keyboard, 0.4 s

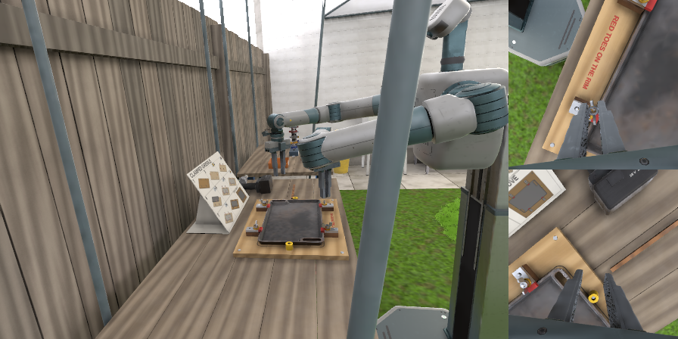R 94 438 1483, 0 100 0, 83 0 56, 35. L 273 486 1258, 0 100 -1, -92 0 -39, 16. Base. Camera 1372, -2 27 96, 100 8 0

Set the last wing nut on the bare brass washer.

L> d1 f13 w12 e1 x7
